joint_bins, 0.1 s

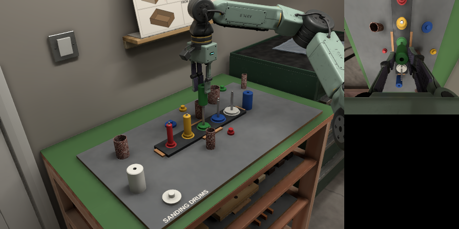R joints 44 116 -73 96 -62 102 -30, 685 89 181, 0 0 -100, 100 0 0, 30. Torso joints 611. Base. Camera 44 733 579, 69 -54 -48, -65 -76 -7

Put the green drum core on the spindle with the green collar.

128 128 128 128 128 128 128 54 128 128 128 128
